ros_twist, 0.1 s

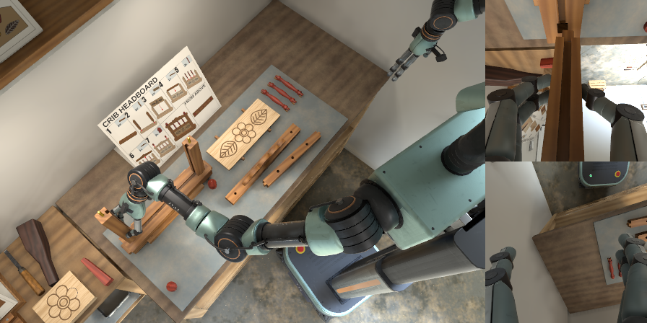R 381 -350 337, 0 0 -100, 0 100 0, 126, tips 0 -75 146, 12 74 147, -12 74 147. L 472 700 193, -17 61 -78, -98 -20 6, 30, tips 0 23 145, 12 -24 146, -12 -24 146. Base. Camera 59 531 1415, 30 -20 -93, -56 -83 0

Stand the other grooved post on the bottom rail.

right_twist: {linear: {x: 0.000, y: 0.000, z: 0.000}, angular: {x: 0.00, y: 0.00, z: 0.00}}
right_gripper: {position: 0.126}
right_thumb: {thumb_x: 0.000, thumb_y: 0.000, thumb_z: 0.000}
right_index: {index_x: 0.000, index_y: 0.000, index_z: 0.000}
right_middle: {middle_x: 0.000, middle_y: 0.000, middle_z: 0.000}
left_twist: {linear: {x: 0.013, y: 0.013, z: -0.035}, angular: {x: 0.03, y: -0.16, z: 0.19}}
left_gripper: {position: 0.015}
left_thumb: {thumb_x: 0.000, thumb_y: 0.000, thumb_z: 0.000}
left_index: {index_x: 0.000, index_y: 0.000, index_z: 0.000}
left_middle: {middle_x: 0.000, middle_y: 0.000, middle_z: 0.000}
cmd_vel: {linear: {x: 0.000, y: 0.000}, angular: {z: 0.00}}
